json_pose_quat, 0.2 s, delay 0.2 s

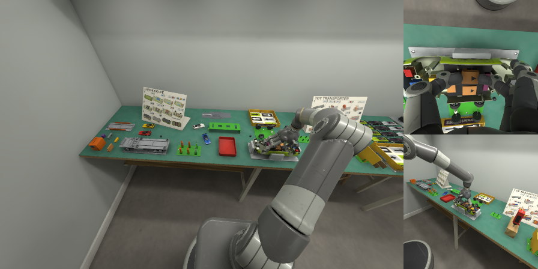R 646 -316 91, 1 11 -99, 0 99 11, 29, tips 0 -28 158, 30 95 177, 0 24 161, -30 95 176. Base. Camera 21 162 812, 70 5 -71, 8 -100 0
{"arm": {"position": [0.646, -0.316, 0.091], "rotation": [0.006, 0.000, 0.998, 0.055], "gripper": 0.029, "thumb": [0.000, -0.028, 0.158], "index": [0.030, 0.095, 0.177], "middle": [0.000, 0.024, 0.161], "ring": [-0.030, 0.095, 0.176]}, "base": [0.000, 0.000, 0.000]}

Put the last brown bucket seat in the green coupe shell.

{"arm": {"position": [0.646, -0.315, 0.084], "rotation": [0.005, 0.000, 0.999, 0.040], "gripper": 0.014, "thumb": [0.000, -0.024, 0.156], "middle": [0.000, 0.018, 0.158], "ring": [-0.030, 0.096, 0.176]}}
